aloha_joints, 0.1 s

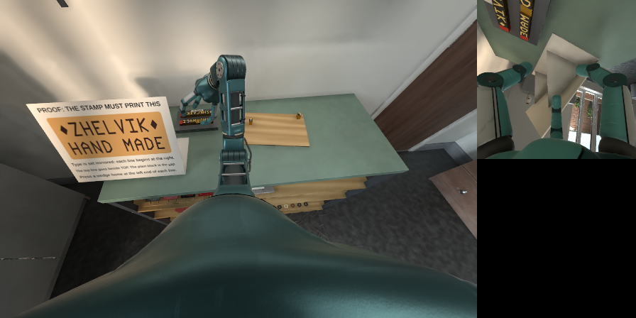R joints 4 47 103 33 -108 -146, 563 111 167, -9 62 -78, -99 0 11, 74, tips 0 -52 153, 38 22 153, -35 20 153. Torso joints 501. Base. Camera 97 -7 599, 50 -5 -86, -11 -99 0
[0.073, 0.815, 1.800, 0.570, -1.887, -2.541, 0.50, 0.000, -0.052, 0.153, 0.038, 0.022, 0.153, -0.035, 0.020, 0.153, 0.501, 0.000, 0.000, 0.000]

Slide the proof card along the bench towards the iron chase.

[0.117, 0.762, 1.864, 0.694, -1.902, -2.438, 0.41, 0.000, -0.041, 0.153, 0.033, 0.019, 0.153, -0.030, 0.017, 0.153, 0.501, 0.000, 0.000, 0.000]
